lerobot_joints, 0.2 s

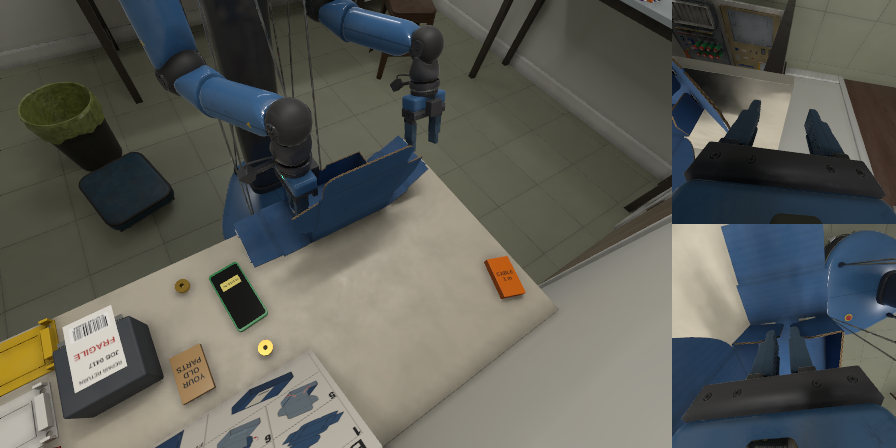R joints -19 0 108 -1 -105 -72, 423 -104 866, 7 0 -100, -100 -1 -7, 19. L joints 17 -20 121 10 -78 -19, 392 273 855, 43 -4 -90, 4 100 -3, 63. Torso joints 720. Base. Camera 773 -260 1453, -40 30 -87, 51 86 6
{"right_j1.pos": -18.6, "right_j2.pos": 0.0, "right_j3.pos": 108.5, "right_j4.pos": -1.2, "right_j5.pos": -105.0, "right_j6.pos": -72.0, "right_grip.pos": 20, "left_j1.pos": 16.7, "left_j2.pos": -19.9, "left_j3.pos": 121.0, "left_j4.pos": 9.6, "left_j5.pos": -77.6, "left_j6.pos": -19.0, "left_grip.pos": 67, "t1.pos": 719.9, "forward.pos": 0.0, "left.pos": 0.0, "turn_left.pos": 0.0}

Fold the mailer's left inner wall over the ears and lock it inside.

{"right_j1.pos": -18.2, "right_j2.pos": -0.1, "right_j3.pos": 105.8, "right_j4.pos": -1.0, "right_j5.pos": -103.2, "right_j6.pos": -72.6, "right_grip.pos": 24, "left_j1.pos": 20.3, "left_j2.pos": -5.6, "left_j3.pos": 106.5, "left_j4.pos": 23.5, "left_j5.pos": -88.1, "left_j6.pos": -34.9, "left_grip.pos": 67, "t1.pos": 718.8, "forward.pos": -0.2, "left.pos": 0.0, "turn_left.pos": 0.0}
